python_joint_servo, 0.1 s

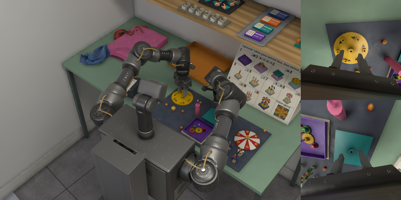R joints 105 -11 -130 57 -60 35 -128, 619 -14 56, 0 0 -100, 94 34 0, 44. L joints 105 16 -125 70 -65 24 -55, 636 225 55, 0 0 -100, -34 -94 0, 42. Torso joints 627. Base. Camera -653 -635 1566, 53 46 -71, 61 -79 -5
right.servo_j([1.825, -0.193, -2.261, 0.990, -1.051, 0.605, -2.230])
right.gripper.move(0.044)
left.servo_j([1.832, 0.279, -2.188, 1.220, -1.134, 0.416, -0.967])
left.gripper.move(0.042)
torso.move(0.627)
base.move(0.000, 0.000, 0.000)

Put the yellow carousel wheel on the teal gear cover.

right.servo_j([1.782, -0.198, -2.253, 0.959, -1.060, 0.575, -2.251])
left.servo_j([1.795, 0.275, -2.192, 1.208, -1.111, 0.393, -0.964])
base.move(0.000, 0.000, -0.001)
